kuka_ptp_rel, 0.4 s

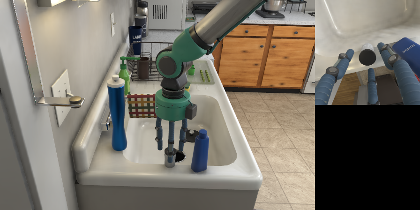R joints -62 27 19 91 0 43 -145, 369 650 60, 0 -1 -100, 47 -88 0, 62. Torso joints 162. Camera -322 686 603, 88 1 -48, 2 -100 2

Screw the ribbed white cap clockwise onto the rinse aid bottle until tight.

PTP_REL {A1 0.01, A2 0.41, A3 0.18, A4 -0.15, A5 0.00, A6 -0.38, A7 -0.01}
